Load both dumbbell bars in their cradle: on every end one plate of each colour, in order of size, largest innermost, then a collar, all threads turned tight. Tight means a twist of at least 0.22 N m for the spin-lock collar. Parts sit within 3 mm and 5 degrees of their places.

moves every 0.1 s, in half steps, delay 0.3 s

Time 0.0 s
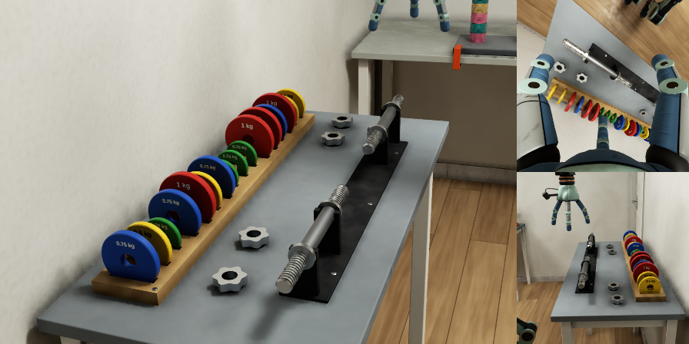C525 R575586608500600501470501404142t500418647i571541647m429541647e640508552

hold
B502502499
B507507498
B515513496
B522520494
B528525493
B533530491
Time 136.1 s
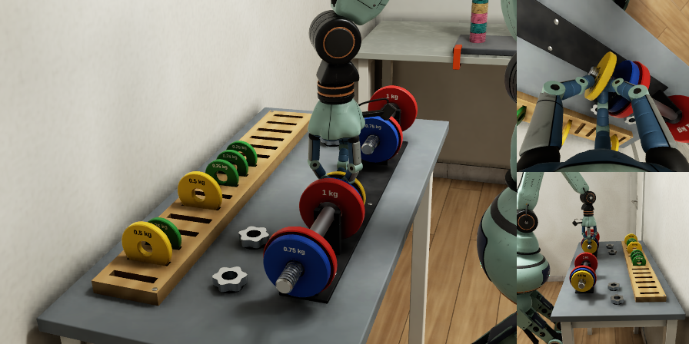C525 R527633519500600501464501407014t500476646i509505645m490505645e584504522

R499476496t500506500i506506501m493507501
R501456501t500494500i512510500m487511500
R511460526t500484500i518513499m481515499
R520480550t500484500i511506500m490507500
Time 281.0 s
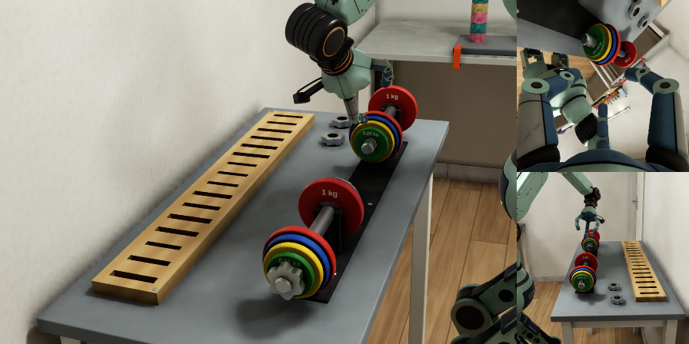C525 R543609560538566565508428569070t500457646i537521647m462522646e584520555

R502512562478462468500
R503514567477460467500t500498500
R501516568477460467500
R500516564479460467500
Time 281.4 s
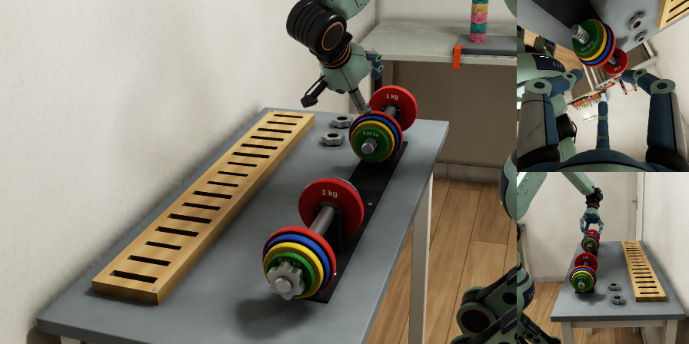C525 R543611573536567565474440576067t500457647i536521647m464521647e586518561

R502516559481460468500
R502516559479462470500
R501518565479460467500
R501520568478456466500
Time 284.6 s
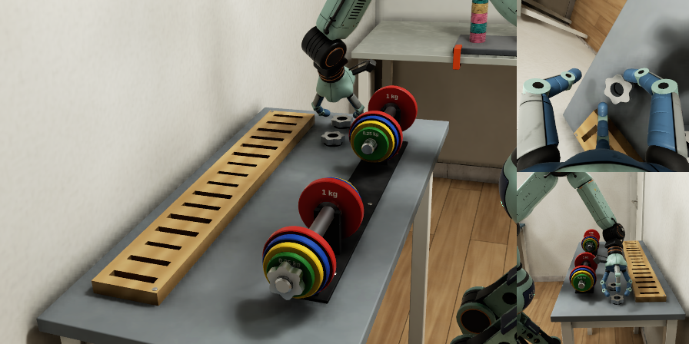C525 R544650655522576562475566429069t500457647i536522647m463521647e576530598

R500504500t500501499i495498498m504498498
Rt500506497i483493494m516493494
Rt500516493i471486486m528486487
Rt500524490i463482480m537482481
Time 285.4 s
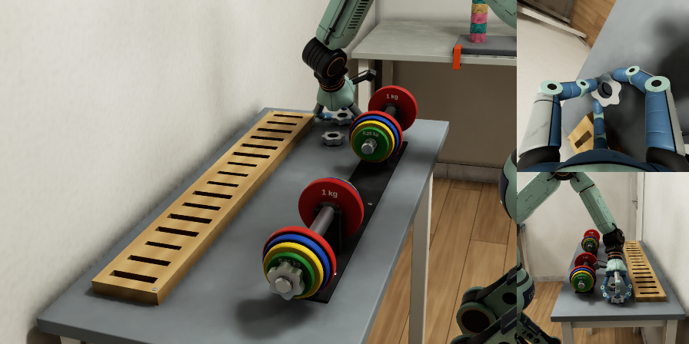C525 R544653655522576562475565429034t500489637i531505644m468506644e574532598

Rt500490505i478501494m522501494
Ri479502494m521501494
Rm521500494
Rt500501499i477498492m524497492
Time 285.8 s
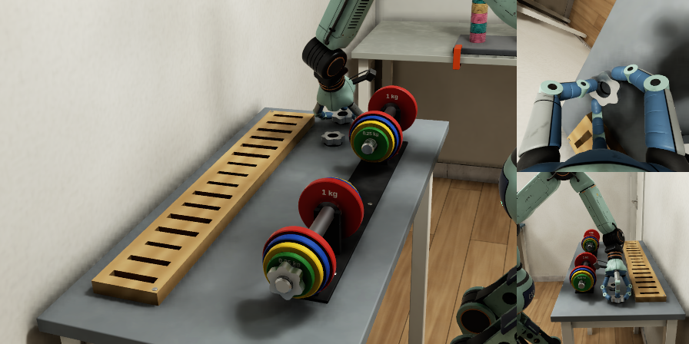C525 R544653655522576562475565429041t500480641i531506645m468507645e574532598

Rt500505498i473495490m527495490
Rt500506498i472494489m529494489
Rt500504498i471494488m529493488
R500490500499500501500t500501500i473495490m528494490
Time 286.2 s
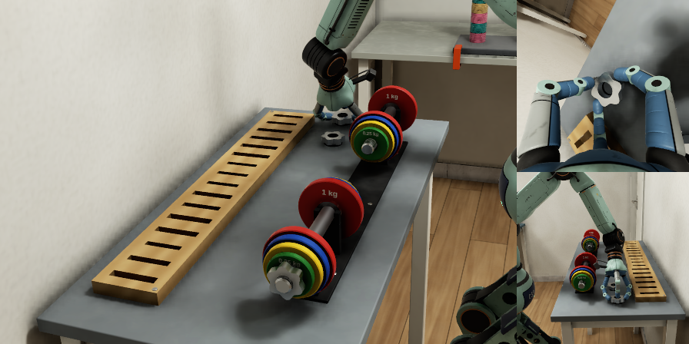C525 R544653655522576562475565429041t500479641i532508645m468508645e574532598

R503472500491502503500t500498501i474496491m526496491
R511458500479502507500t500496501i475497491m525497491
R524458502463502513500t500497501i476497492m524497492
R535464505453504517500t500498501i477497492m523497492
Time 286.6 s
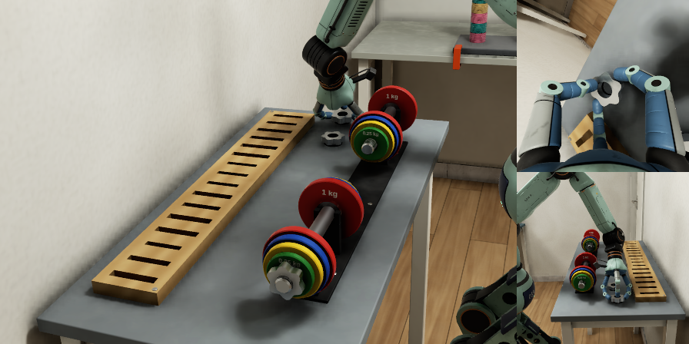C525 R544651655521577560474563427039t500483640i532508645m468508645e577530598

R538468505449506519500t500501500i475496491m525496491
R541472505447504517500i474496491m526496491
R541474505447504517500
R542476504447504517500i475496491m525496491
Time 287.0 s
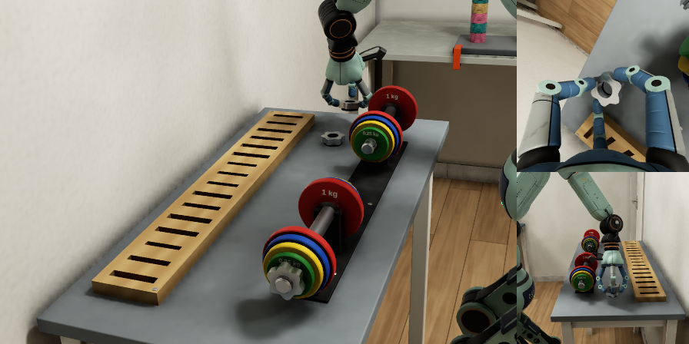C525 R551643655513594532466534412041t500480641i532508645m468508645e591520601

R544478505446504519500t500499501i476497492m524497492
R544480505446504519500t500499500
R544480505447504517500t500499500m523497492
R545482504446504516500t500499500i477497492
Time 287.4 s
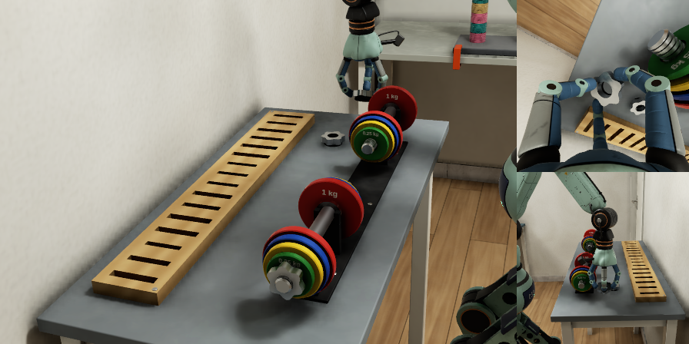C525 R560638655501600494462495408041t500481641i532508645m468508645e600517608

R547486505446504516500
R547488505446504516500t500501500i475496492m525497492
R548488504449504516500i475496491m525496491
R547494502450504515500i474496491m526496491
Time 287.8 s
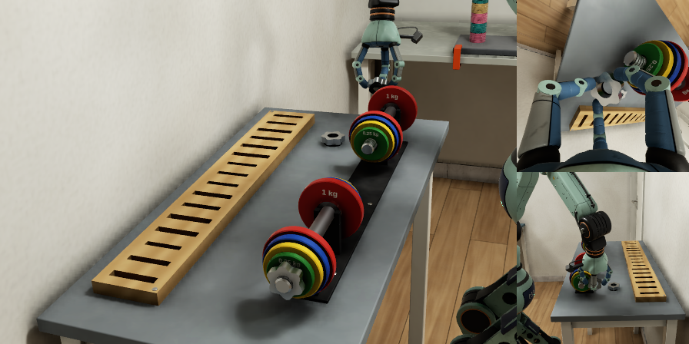C525 R570634655489589456462455419041t500479641i532507645m468508645e604523622

R542502498450502515500i475497491m525497491
R533506496460502510500t500499500i476497492m524497492
R516504496480502505500i477498492
R503500497493500501500m523498492
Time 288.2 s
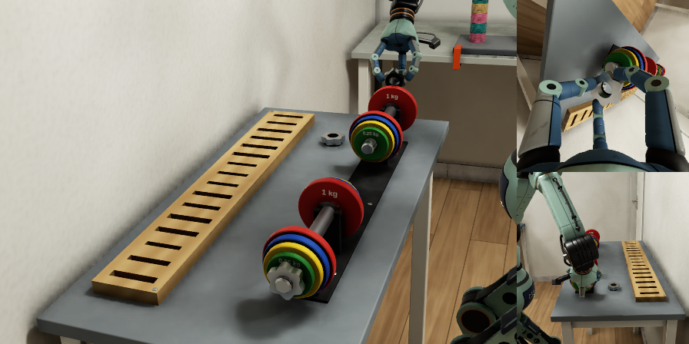C525 R580632654478564427467424444040t500481641i531507645m468508645e609534637

hold
Ri476497492m524497492
Rt500501499i475497491m525497491
hold
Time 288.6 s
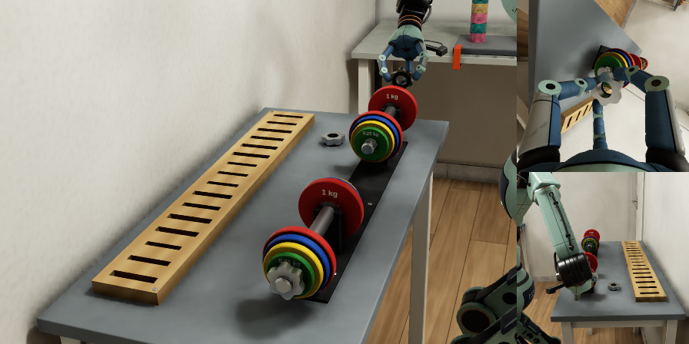C525 R582633654477556421468419451041t500480641i532507645m468508645e610538641

Rt500501500
Ri474496491m526496491
Rt500501500i474496490
hold
R500508497t500499501i476498492m524497492
R499526490499502501500m524498492
R496540484496502501500t500498501i477498493m523498493
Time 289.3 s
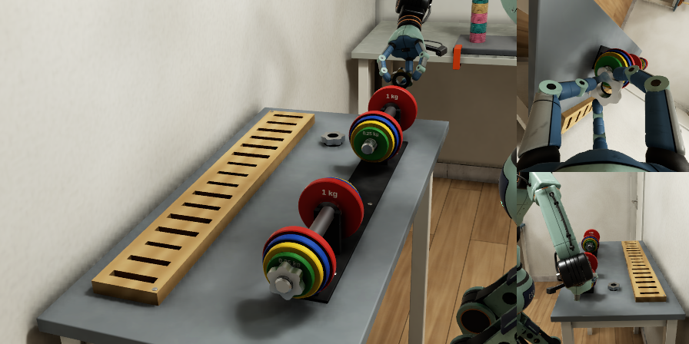C525 R582633654477556421468419451040t500481641i531506645m468507645e610538641

R495542483496502501500i477499493
R495532483i478499493
R495516483
R495504483
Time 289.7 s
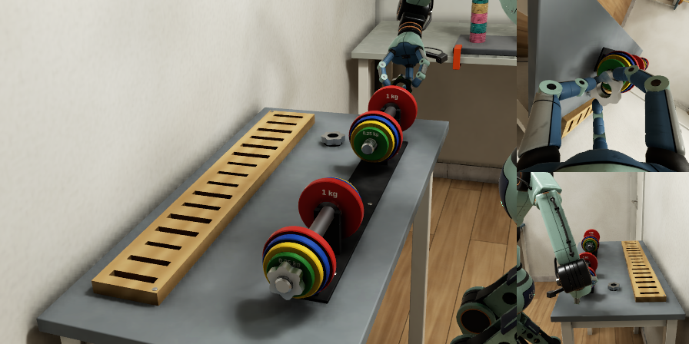C525 R581639651476555420468418453041t500480642i531506645m468507645e608542643

R495498486
R495498489
R495500489
R496500490496500493500
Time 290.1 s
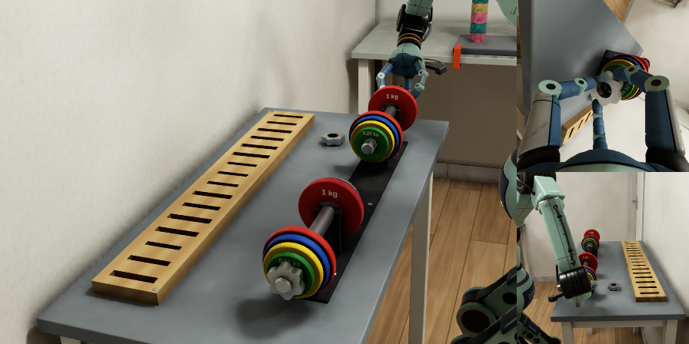C525 R580642648475554420468417454041t500479642i531507645m468507645e607541642

R497500494490500481500m523498493
R497500497486500471500
R497500497485500464500i478499493
R497502497485500464500
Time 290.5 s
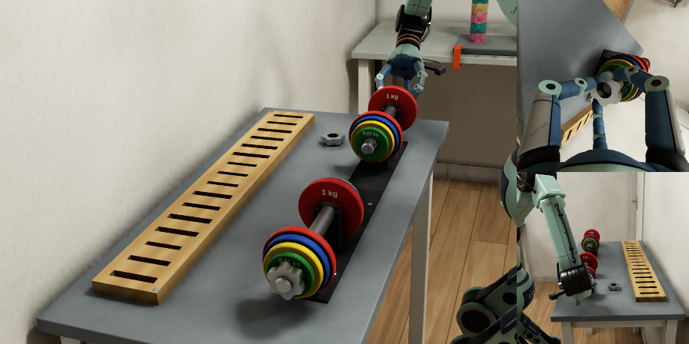C525 R579642646477554419465418455041t500479642i531506644m467507645e606542642

R497502497485500464500
R499500496485500464500
R499502496485498464500i477499493m524498493
R501502501488498473500
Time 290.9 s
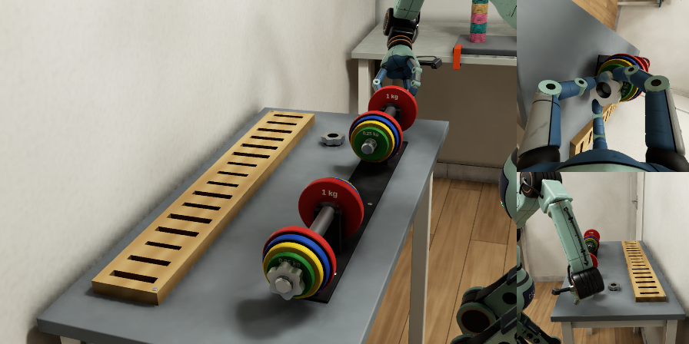C525 R579642646489549414445425464041t500479642i531506644m467507645e602547644

R505500509492500486500
R505500511
R504500510m524497492
hold
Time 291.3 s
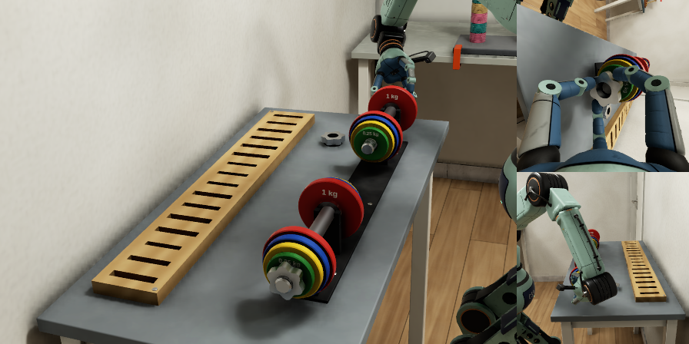C525 R579642646500543410430435469041t500479642i531507645m467508645e600553646

hold
R501500504t500497500i481496493m520495493
R501500501t500484504i495504499m507503499
Rt500468505i513515502m488514501
Rt500466503i521519501m480518501
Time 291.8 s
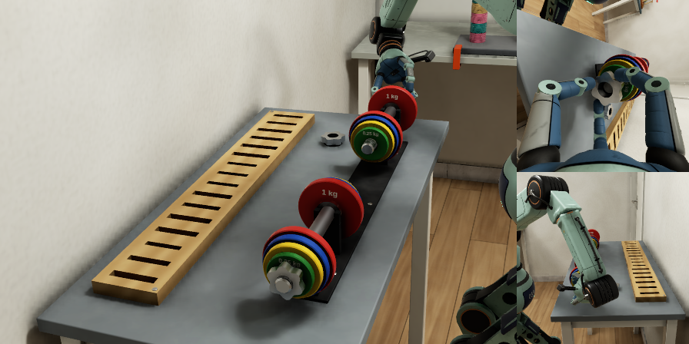C525 R579642647500542409429436470042t500479642i531509645m467510646e600553646

Ri522517500m479518500
Ri512509499m489510499
Rt500497500m497504499
R500496500
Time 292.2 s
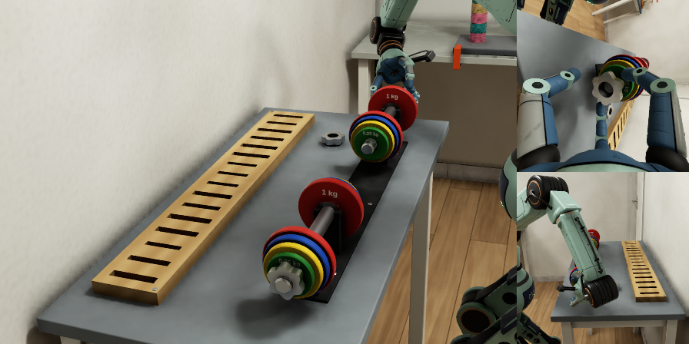C525 R580642647500542409429436470089t500445647i545524647m454524647e600553646

R501484504501500507500
R505472509503502514500
R507464510502502520500
R504462510502502520500
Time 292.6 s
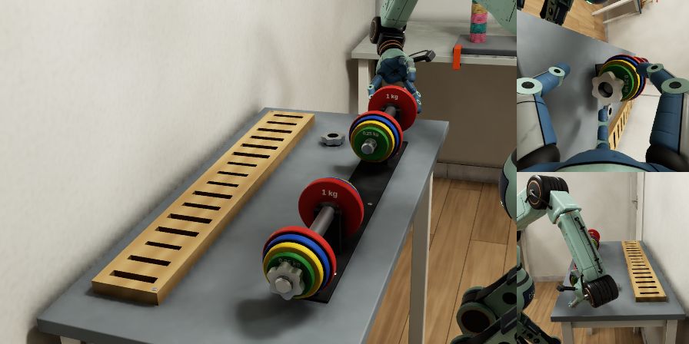C525 R580641647500542409430435470105t500440646i552530646m448530646e600552646

R497460506504502521500
R492456500502504523500
R487454495502504523500
R486454494502502523500
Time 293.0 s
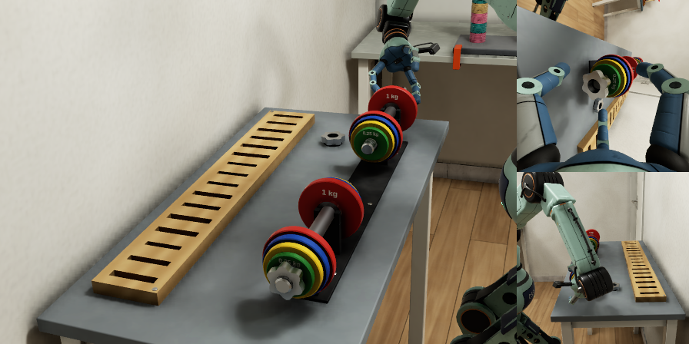C525 R580633649493543410439427470105t500440647i553530646m448530646e604546644

R483454494502502523500
R483456491502502523500
R483464486502502523500
R483474480501502521500
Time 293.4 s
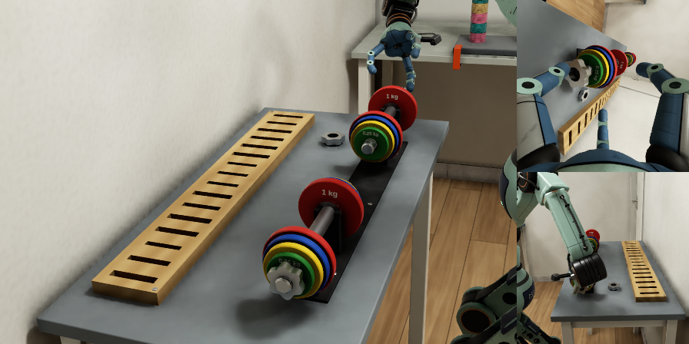C525 R577623648483543411452418469105t500440647i553530646m448530646e606539640

R484488471501502518500
R487498469500502514500
R493502481501502507500
R497502494
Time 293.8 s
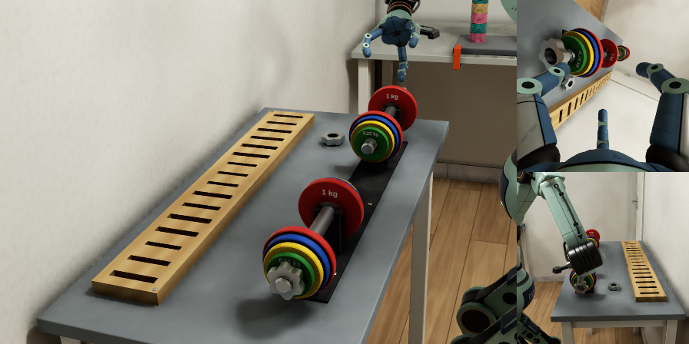C525 R573616644475541412466411468105t500440647i553530646m448530646e607533635

R500500500
hold
R500502500
R499514501
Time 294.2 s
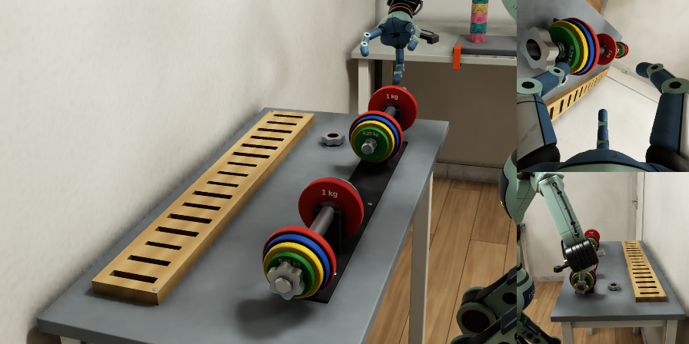C525 R572617641472540413470410468105t500440647i553530646m448530646e607532634

R493526504
R480536508
R469542511
R479554507t500494500
R499560496t500491500
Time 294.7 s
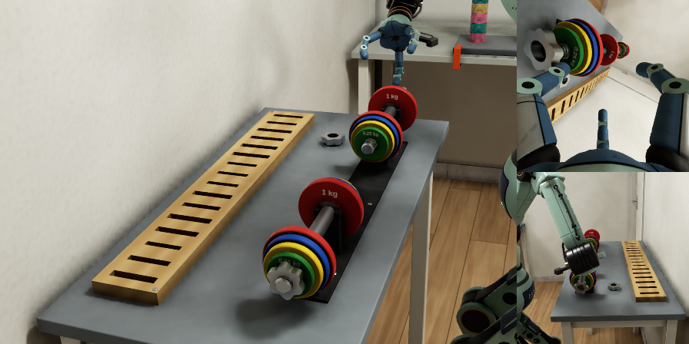C525 R571620642472540413470410468103t500443647i553530646m448530646e605535636

R526552486t500489500
R546538478t500490499
R556514474
R554488476t500501500
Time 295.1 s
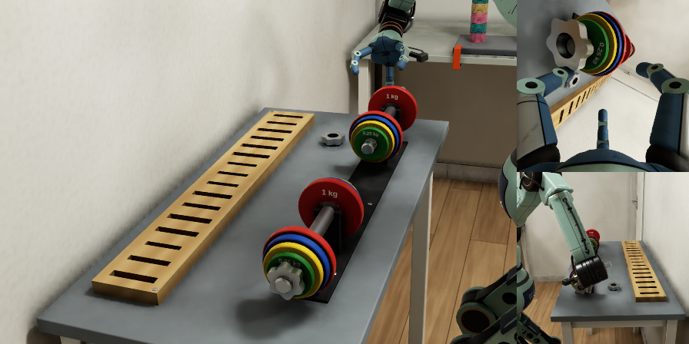C525 R567631642472540413471410467103t500442647i553530646m448530646e603542641

R541464480t500505501
R523448486499500499500t500507501
R500442497t500510501
R479446507t500512501
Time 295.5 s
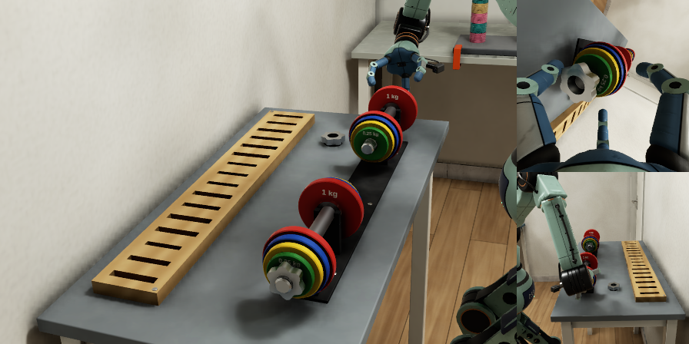C525 R578633638472540413470410468111t500431645i553530646m448530646e608537639

R456462515t500512501
R439482520t500510501
R437510521
R450532517t500498500
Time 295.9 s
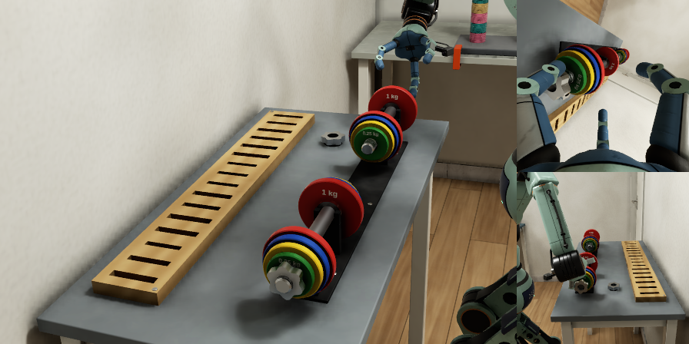C525 R579621637472540413468411469106t500438646i553530646m448530646e608532635

R473548509t500495500
R492558500t500491500
R517556489t500488500
R540546481t500487499
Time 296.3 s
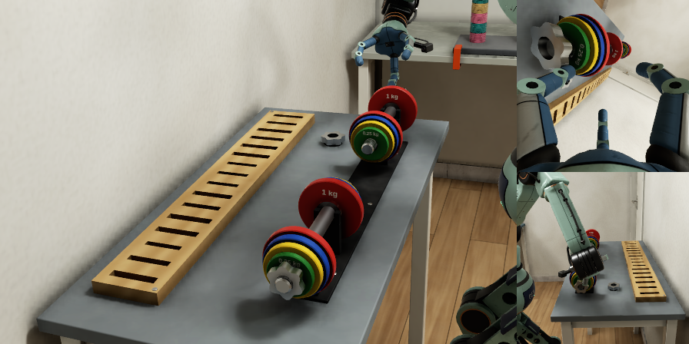C525 R567624641473540413470410468099t500449647i553530646m448530646e603538638

R556522474t500491499
R557494473
R546470478t500503501
R529454486t500506501
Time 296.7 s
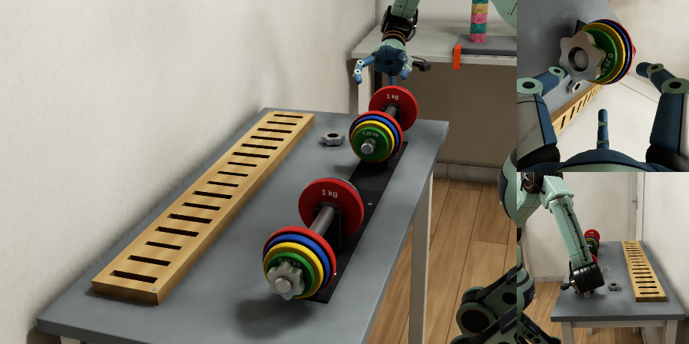C525 R571635639472539412471410468108t500434646i553530646m448530646e604541641

R507444496t500509501
R484444504t500511501
R459456515t500513501
R442474520t500511501
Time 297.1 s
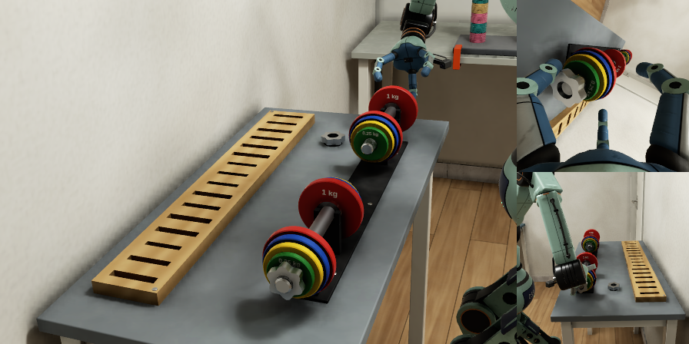C525 R580628635472540413470410469111t500430645i553530646m448530646e609533636

R434502521t500507501
R446528519t500501501
R467546512t500496500
R487556504t500491500
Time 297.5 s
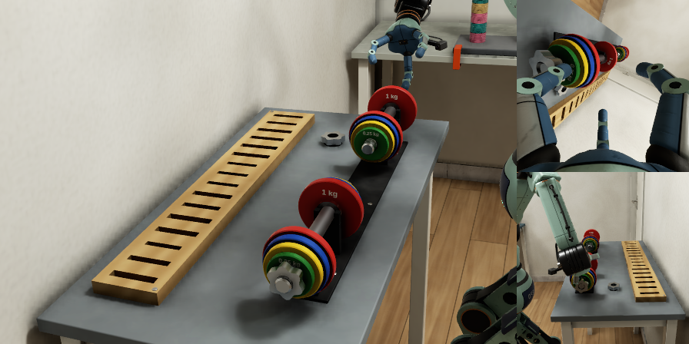C525 R572620638472540413468411468102t500444647i553530646m448530646e605533634

R511558492t500487500
R536550482t500485499
R553526477t500488499
R559502474
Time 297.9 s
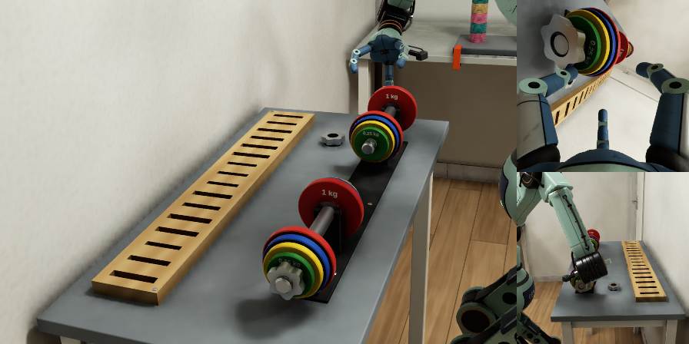C525 R565630640472540413471410468099t500449647i553530646m448530646e602541639

R547476477
R534458484t500505501
R511446492t500508501
R490442501t500511501
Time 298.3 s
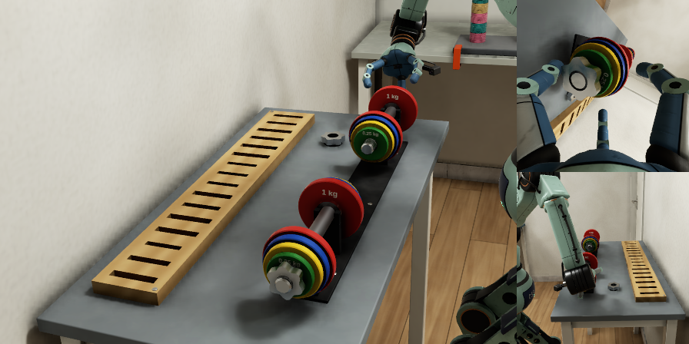C525 R576634635472540413471410469111t500430646i553530646m448530646e606538639

R466452511t500513501
R449466519t500512501
R450472517t500509501
R467476509
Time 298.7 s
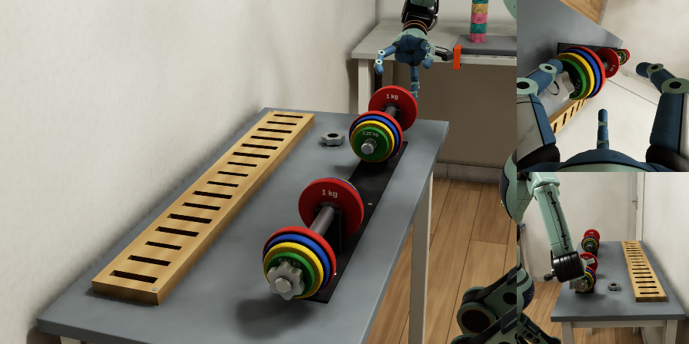C525 R578622634472540413468410469109t500434646i553530646m448530646e608531633

R490484504t500498500
R499492501t500496500
R499498501t500496500
hold
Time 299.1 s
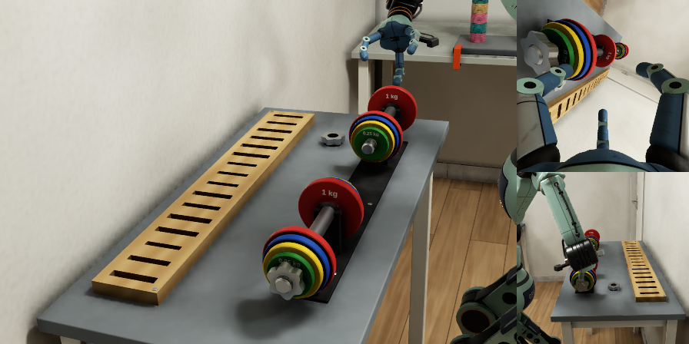C525 R570617637473540413469410468102t500444647i553530646m448530646e606530632

hold
R497504503
R493510504
R493518504
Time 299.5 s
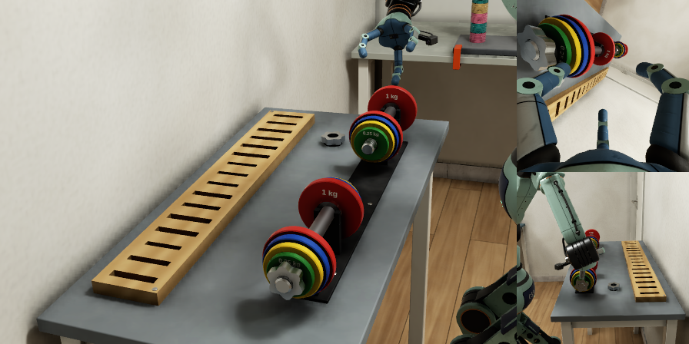C525 R570616637472540413470410468105t500440647i553530646m448530646e606530632

R494526503
R483534505
R471542511
R480552505t500493500
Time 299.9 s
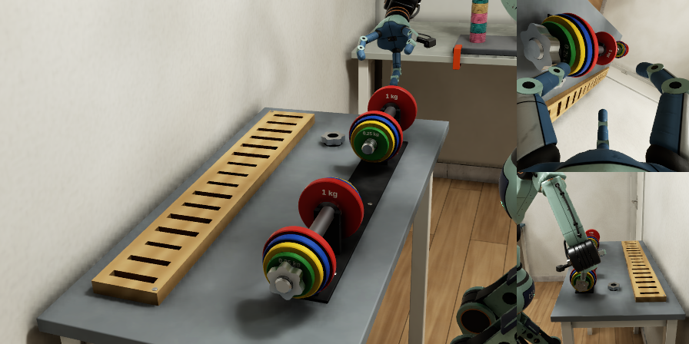C525 R569619638472540413470410469105t500440647i553530646m448530646e605533634

R500558494t500490499
R526550486t500489499
R543536481t500491499
R554514476t500496500
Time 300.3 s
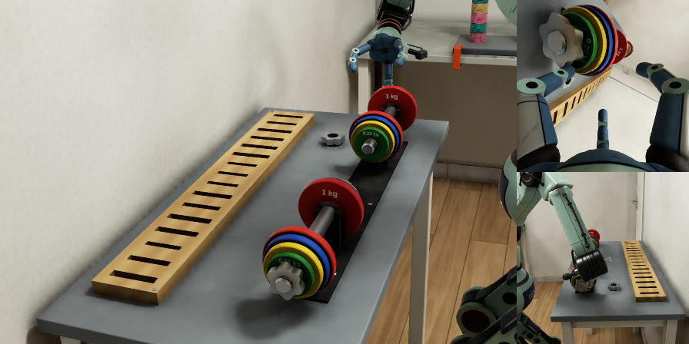C525 R564628639472540413471410468101t500445647i553530646m448530646e601540638

R554490476t500501500
R541468480t500504501
R526454486t500507501
R504446496t500509501
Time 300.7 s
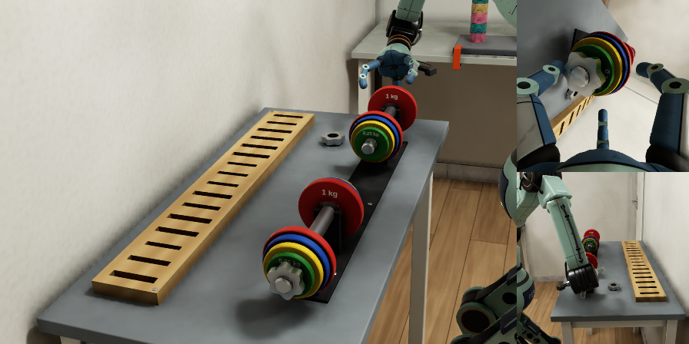C525 R573634635472539413471410469110t500431646i553530646m448530646e605538639

R483446505t500511501
R459458515t500512501
R442476520t500510501
R436504520
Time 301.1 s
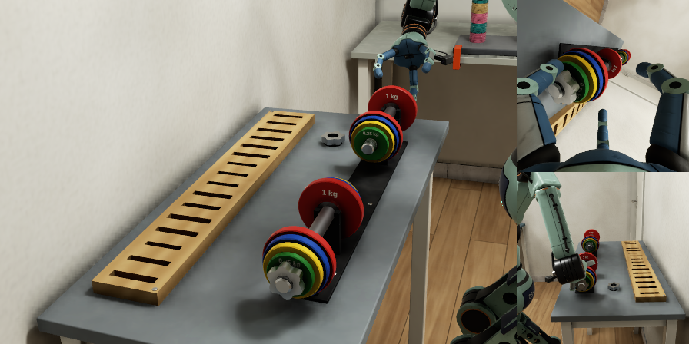C525 R578624633472540413469410469109t500433646i553530646m448530646e608531634

R449524519t500499500
R469530513t500495500
R486534505t500493500
R496534501t500491500
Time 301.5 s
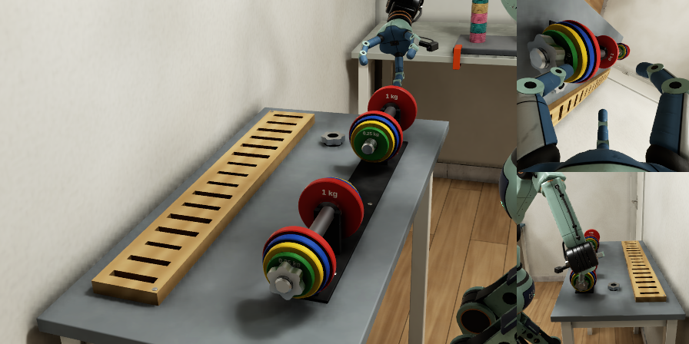C525 R567621636473540413469410468100t500446647i553530646m448530646e603534634

R503534497t500489500
R511534495t500488499
R514530495t500497500i494497500m506497500
R506522506t500506500i489494500m511494500
